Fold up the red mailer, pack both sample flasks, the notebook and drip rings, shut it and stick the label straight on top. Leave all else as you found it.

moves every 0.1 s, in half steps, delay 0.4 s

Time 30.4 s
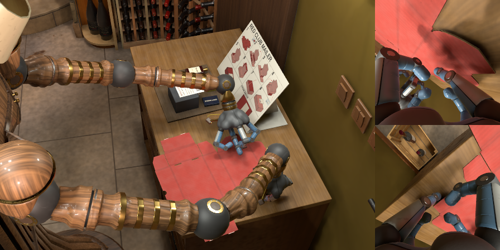C550 R569873479500600501464499593015t500500679i534500632m500535632r466500632e508766399 L548872532523575438473566570014t500500678i534500632m500466632r466500632e430792564

hold
R497498500
R496496498 L497494497
R496496498
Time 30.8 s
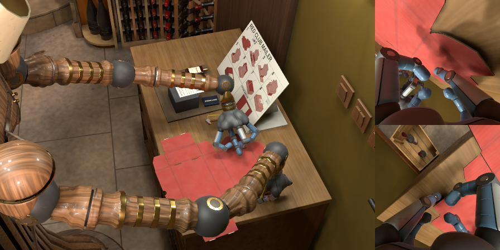C550 R569873479500600500464500593015t500500679i534500632m500535632r466500632e508766400 L548872532524575438473566570014t500500678i534500632m500466632r466500632e430792564

hold
L497498500
hold
L496504498
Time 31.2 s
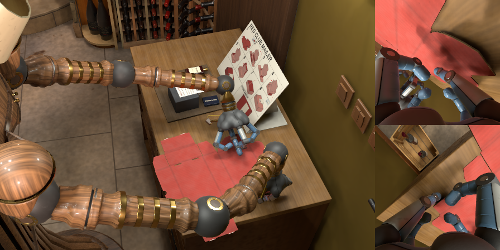C550 R569873479500600500464500593015t500500679i534500632m500535632r466500632e508766400 L548871532524575438473566570014t500500678i534500632m500466632r466500632e430792564

L496516498
R497502500497500500500 L497526497
R496512501492500497500 L497528497
R494514508490500495500 L496520498
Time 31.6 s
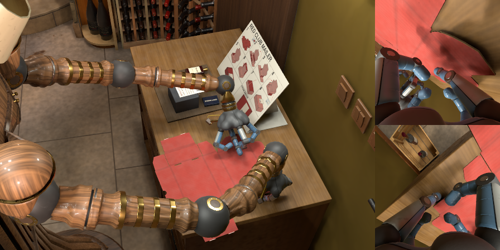C550 R569873479500600500464500593015t500500679i534500632m500535632r466500632e508766400 L548872532524575438473566570014t500500678i534500632m500466632r466500632e430792564

R492504515490500495500
R491490517492500497500e497492544 Lt500505503
R489478518e499484528 L496502498t500506504
R491466519503500500500 Lt500507505
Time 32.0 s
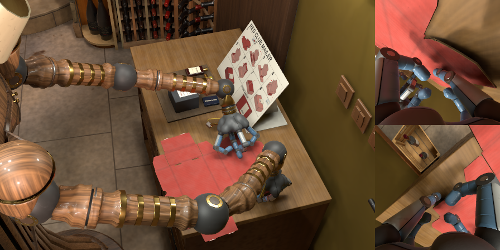C550 R568875479501600496464504593015t500500679i534500632m500535632r466500632e508766402 L548877531524575438473567569010t500495676i534500632m500466632r466500632e432793561

R486460526508500503500 Lt500509505
R485464533518500508500 Lt500510506
R483474538529500511500t500504498 L497502497t500513506
R485488533534500512500 Lt500511506
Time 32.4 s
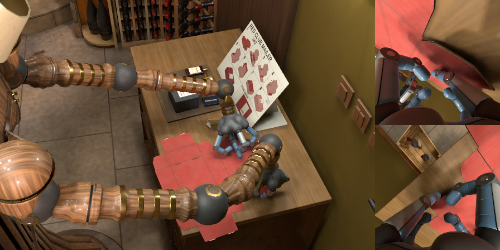C550 R567872483503600492464508593017t500498680i534500632m500535632r466500632e508764408 L548878532524574438473567569008t500493675i534500632m500466632r466500632e432793560

R486504526535500514500t500505497 Lt500510505
R488512525536500513500e487544474 Lt500514508
R489514527536500513500e484546482 Lt500515508
R488516528538500514500e480556494 Lt500517508
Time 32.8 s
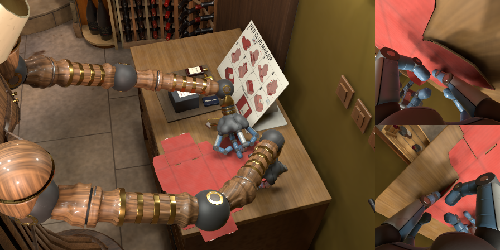C550 R564865490497600508464491593017t500498680i534500632m500535632r466500632e508763403 L548877532524574438473567569009t500494675i534500632m500466632r466500632e432793560

R488526528536500515500t500501500 Lt500515507
R488534528532500511500 Lt500517508
R489540521527500508500
R493534510517500506500t500499500 L496488498
